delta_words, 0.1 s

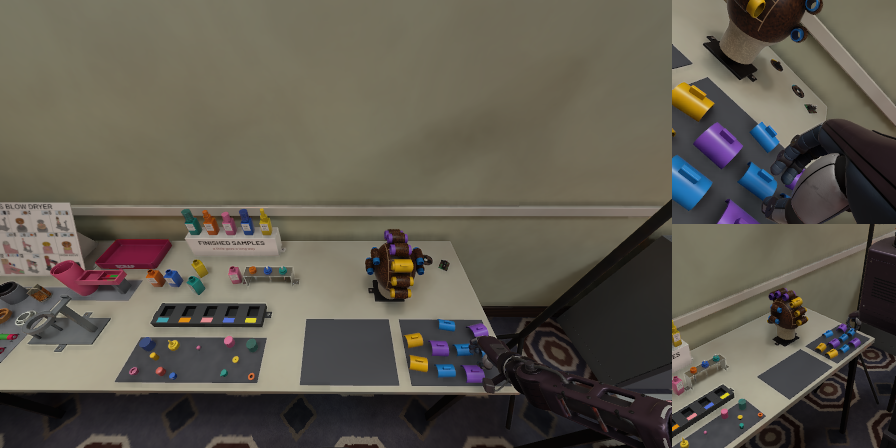R 388 719 250, 2 100 7, 0 -7 100, 19, tips 12 24 104, 20 55 105, 5 55 105, -8 34 55, -18 33 50. Base. Head 0 42. Camera 1580, 0 67 74, 100 0 0

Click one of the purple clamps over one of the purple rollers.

R right 14 down 25 near 14 tipnear 4 tipleft 1 close 1t501499500i500501500m501500500r500500499l500500500 B500500500
